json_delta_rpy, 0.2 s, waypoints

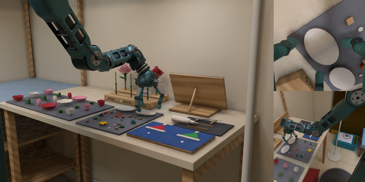R 575 93 46, 0 0 -100, -70 71 0, 91, tips 0 -54 153, 47 27 152, -46 27 153. Base. Camera -219 -875 387, 59 78 -21, 79 -61 -2

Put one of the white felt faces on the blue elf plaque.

{"arm": {"position": {"x": 0.1, "y": 0.0, "z": -15.1}, "rotation": {"roll": 0.0, "pitch": -0.1, "yaw": 0.0}, "grip": 0.62, "index": {"index_x": 0.4, "index_y": 0.1, "index_z": 0.0}, "middle": {"middle_x": -0.4, "middle_y": 0.1, "middle_z": 0.0}}, "base": {"forward": 0.1, "left": 0.0, "turn_left": 0.0}}
